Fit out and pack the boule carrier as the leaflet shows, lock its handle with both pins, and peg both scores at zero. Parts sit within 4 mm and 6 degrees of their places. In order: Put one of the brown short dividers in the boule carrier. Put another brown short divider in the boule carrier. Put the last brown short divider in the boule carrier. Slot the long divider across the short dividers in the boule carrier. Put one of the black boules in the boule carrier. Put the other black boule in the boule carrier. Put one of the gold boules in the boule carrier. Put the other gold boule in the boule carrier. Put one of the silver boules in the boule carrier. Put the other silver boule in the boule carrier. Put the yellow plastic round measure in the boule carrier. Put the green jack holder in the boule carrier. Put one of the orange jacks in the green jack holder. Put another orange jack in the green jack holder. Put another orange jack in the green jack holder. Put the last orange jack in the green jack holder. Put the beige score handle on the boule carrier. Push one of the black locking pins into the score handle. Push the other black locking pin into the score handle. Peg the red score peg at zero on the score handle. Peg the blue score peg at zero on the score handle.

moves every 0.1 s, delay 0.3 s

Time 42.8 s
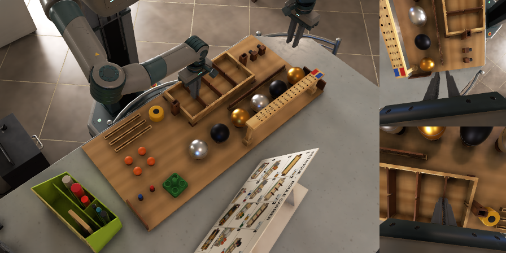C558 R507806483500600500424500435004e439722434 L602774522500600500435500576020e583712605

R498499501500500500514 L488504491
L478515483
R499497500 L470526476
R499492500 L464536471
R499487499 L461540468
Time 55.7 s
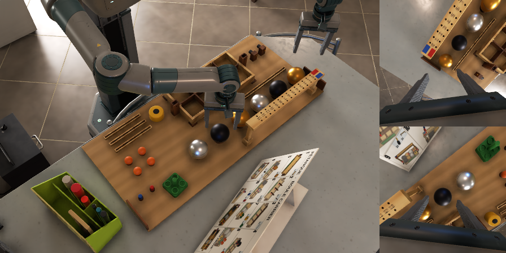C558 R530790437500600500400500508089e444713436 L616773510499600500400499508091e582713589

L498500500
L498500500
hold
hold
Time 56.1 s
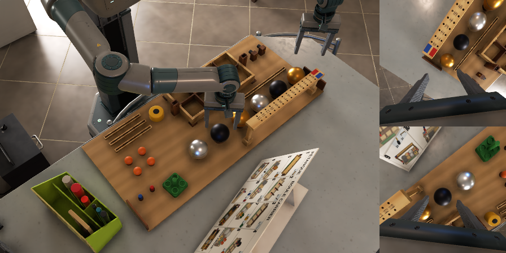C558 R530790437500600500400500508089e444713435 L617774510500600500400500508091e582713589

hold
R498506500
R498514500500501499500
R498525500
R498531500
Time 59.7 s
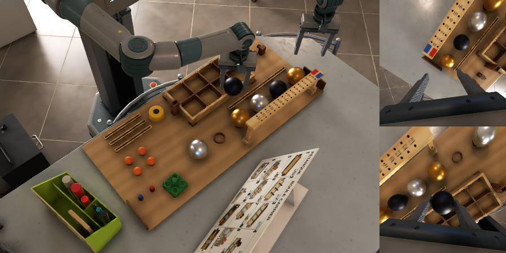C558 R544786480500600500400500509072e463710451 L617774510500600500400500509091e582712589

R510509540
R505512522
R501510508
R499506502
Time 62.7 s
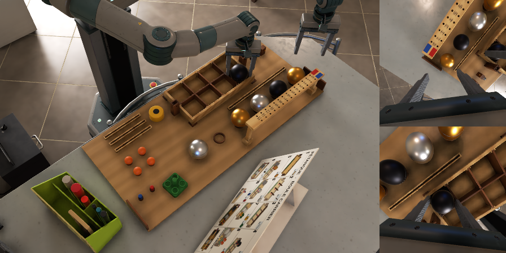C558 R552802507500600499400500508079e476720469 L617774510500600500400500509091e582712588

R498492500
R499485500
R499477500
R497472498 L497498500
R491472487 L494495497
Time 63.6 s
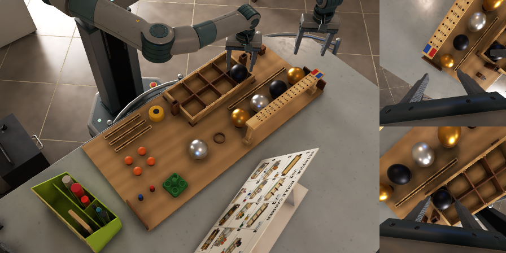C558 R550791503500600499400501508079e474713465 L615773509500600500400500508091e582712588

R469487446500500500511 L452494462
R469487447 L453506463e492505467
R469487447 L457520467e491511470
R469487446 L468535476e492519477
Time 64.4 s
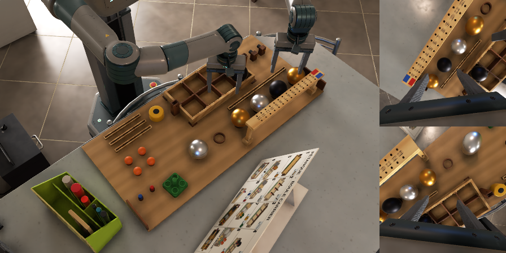C558 R530782466501600499400501508090e449707439 L590781488501600501400500508091e578717573

R469487447 L498507501
R469487446 L498502500
R469487446 L498501500
R469487446
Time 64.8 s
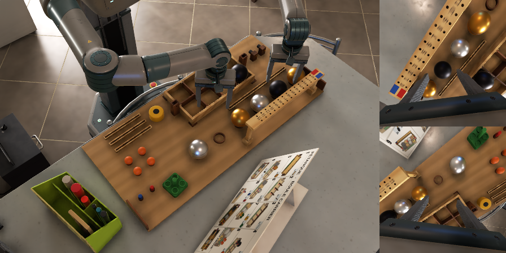C558 R522778450501600499400501508090e439705432 L590789487500600500400500508091e578721572

R469487446
R470489448 L499499501
R472491453
R479497465
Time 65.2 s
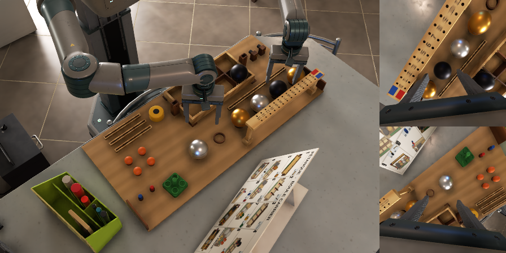C558 R510774428501600500400501508090e424703425 L590790487500600500400500509091e578721572

R487502478
R494505490
R498505497
hold
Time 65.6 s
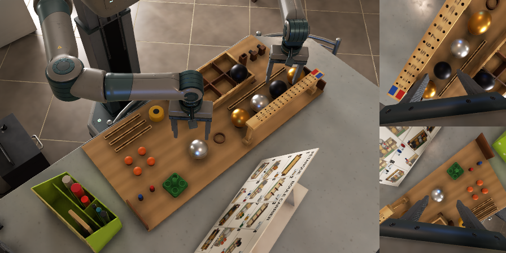C558 R503772415501600500400501508090e417702423 L589790487500600500400500509091e578721572

R499501501
hold
R498500501
hold
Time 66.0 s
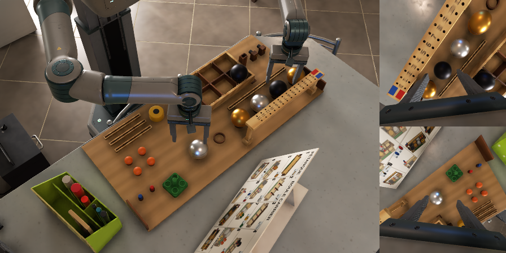C558 R502774413501600499400501508090e416703422 L590790487500600500400500509091e578721572

R499500501
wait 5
L499505500
L499513500500499501500
L499525501
L499531501
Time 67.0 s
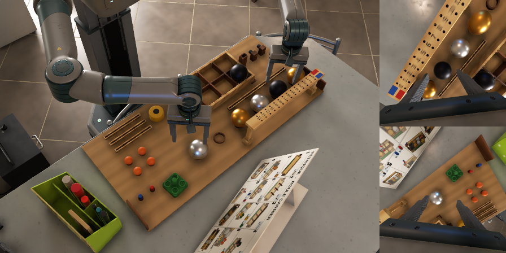C558 R502774413501600499400501508090e416703422 L590790487500600500400500509091e578721572

L499530501
L499524501
L499514501
hold
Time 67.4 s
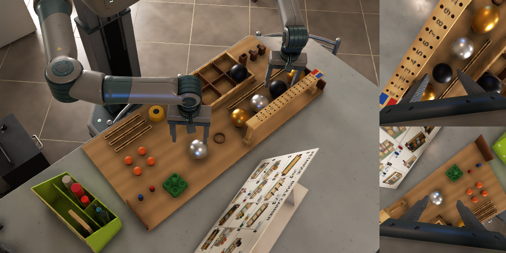C558 R502774413501600499400501508090e416703422 L589800487499600500400499508091e577727572

hold
L499499500500500499460
L500498500500500499460
L499498500500500500460
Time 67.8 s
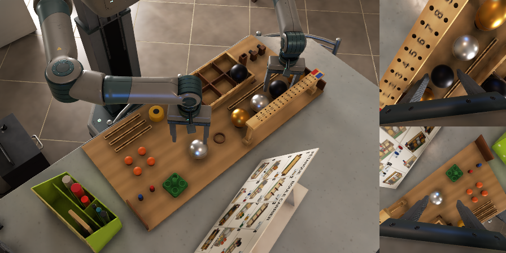C558 R502774413501600499400501508090e416703422 L589804487499600500400499508091e576729572

L498498501500500500490
L498498501500500500490
L498498501500500500490
hold
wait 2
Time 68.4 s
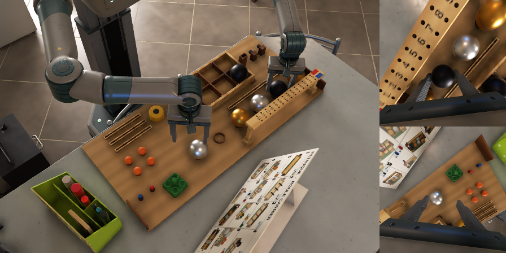C558 R502774413501600499400501508090e416703422 L590804487500600500400500508072e576729572

hold
L498492501
L498484501
L495468503
L491455506
L480448514e507478511
L469451522e508480517
L459462529e508485523
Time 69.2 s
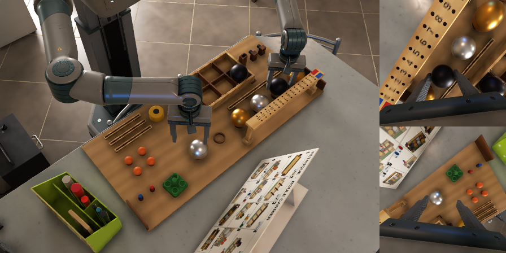C558 R502774413501600499400501508090e416703422 L589798488500600501400500508072e577727572

L453474533e507492525
L450485535e506497526
L448491536e504500522
L447495537e503503521
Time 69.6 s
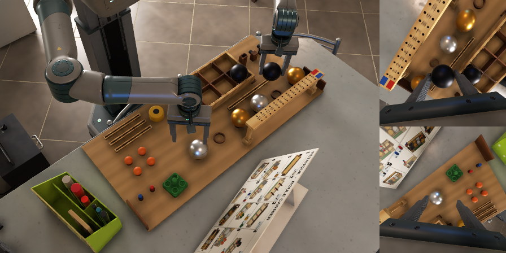C558 R502774413501600499400501508090e416703422 L576783497500600500400500508072e581720582

L447497537e502503518
L447499537e502505517
L448502536e501506513
L452511533e500511510
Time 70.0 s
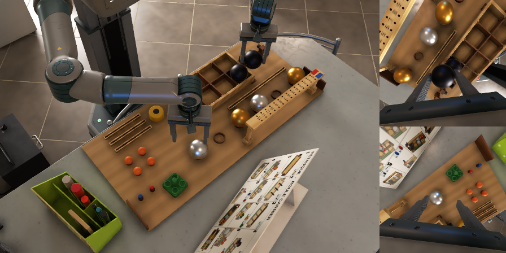C558 R502774413501600499400501508090e416703422 L559781509500600500400500508072e582720591

L459519528e499514507
L473523519e498514503
L486519510
L494512504500500500500
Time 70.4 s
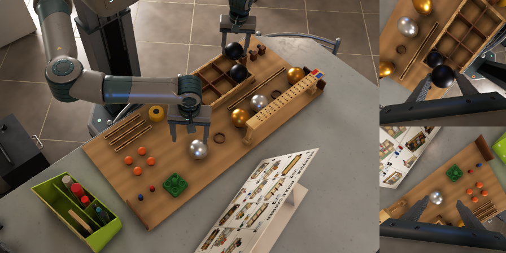C558 R502774413501600499400501508090e416703422 L544784519500600500400500508072e582722594

L497505501
L498501500
hold
hold
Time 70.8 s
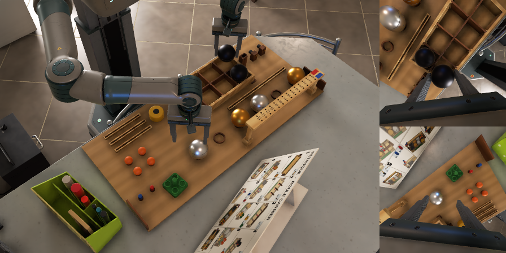C558 R502774413501600499400501508090e416703422 L539791523500600500400500508072e582726596

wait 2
L499502500
L499507500
L498512500
L499515500
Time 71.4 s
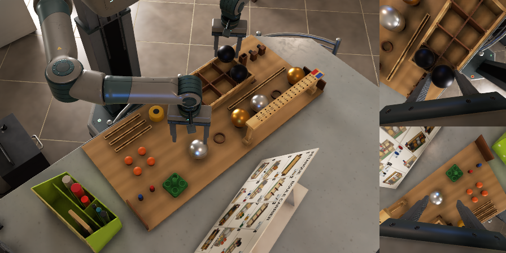C558 R502774413501600499400501508090e416703422 L539792523500600500400500508072e581727596

L498516501
L499515501
L499511501
L499506500
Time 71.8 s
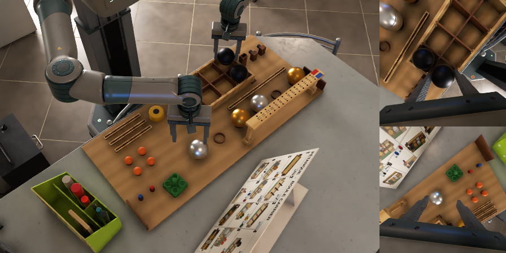C558 R502774413501600499400501508090e416703422 L539796522500600500400500508072e581729596

hold
L498499501
hold
hold
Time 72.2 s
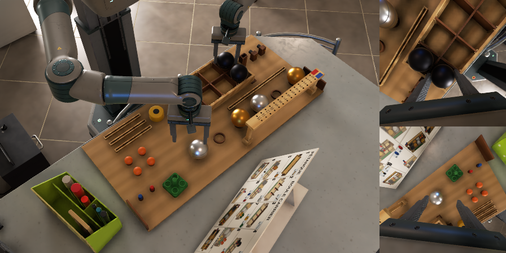C558 R502774413501600499400501508090e416703422 L539802523500600500400500508072e580732596

hold
L499499500500501500514
L499499500500500500507
hold
L499500501500500500500
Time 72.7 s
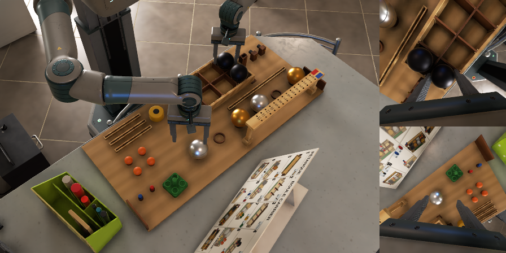C558 R502774413501600499400501508090e416703422 L539802523500600500400500508072e580732597

hold
hold
L499499501
hold
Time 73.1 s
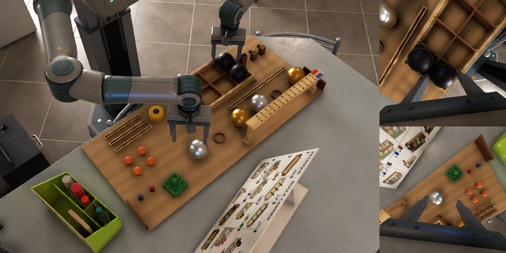C558 R502774413501600499400501508090e416703422 L539802523500600500400500508086e580732597

L499498501
L499493500
L499486500500499500500
L499477501
L501472501
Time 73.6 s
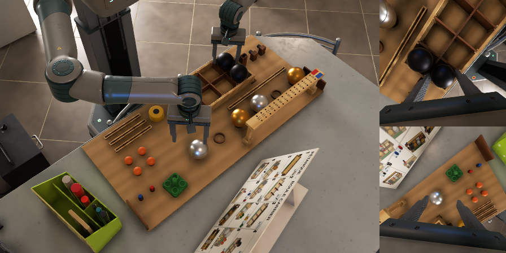C558 R502774413501600499400501508090e416703422 L539802523500600500400500508079e580732597

L511470498
L523472494
L539479490
L550487487
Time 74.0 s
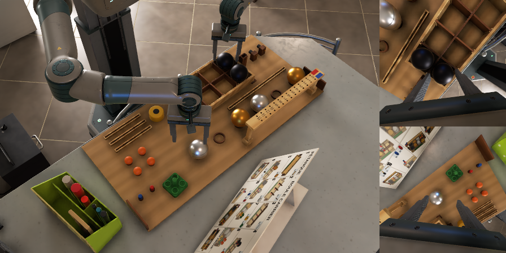C558 R502774413501600499400501508090e416703422 L539796523500600500400500507079e581729596

L558493485e502489504
L560496485500500500511
L560497485
L560497485
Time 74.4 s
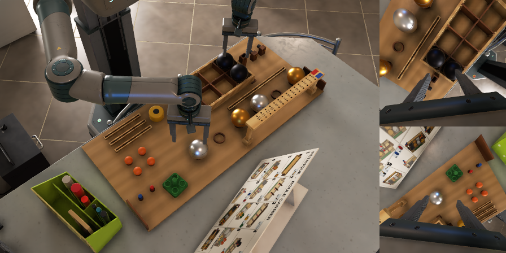C558 R502774413501600499400501508090e416703422 L553788519499600500400499507079e582723599

L559496484
L559497484499501498500
L560497484
L559498485
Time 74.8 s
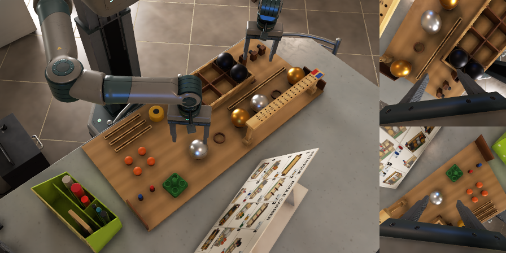C558 R502774413501600499400501508090e416703422 L575787513498600501400498507090e582721598

L557498485
L552500486e497494470
L539503490e497496475
L524507494e497501482
